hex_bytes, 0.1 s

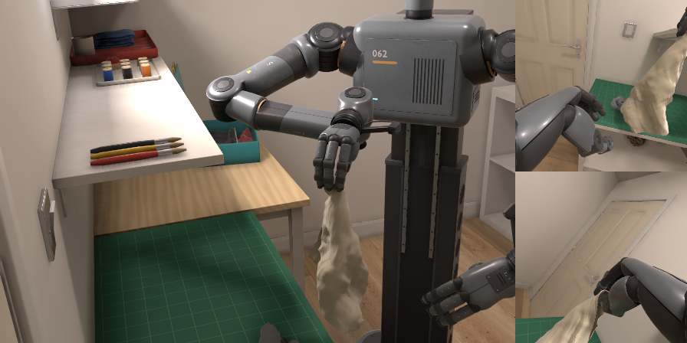R 122 435 980, -24 80 -55, -31 -61 -73, 0, tips 14 46 120, 24 54 123, 6 57 124, -13 52 121. L 293 619 874, -49 70 52, 75 5 66, 40, tips 17 -18 124, 26 -75 125, 6 -75 125, -15 -75 121. Base. Camera 1581, -2 38 93, 100 6 0

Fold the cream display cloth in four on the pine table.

800800800800800800FFB80080080080080080080080080080080080080080080080080080092D8008008008008008008008008008008008007997FD8C3
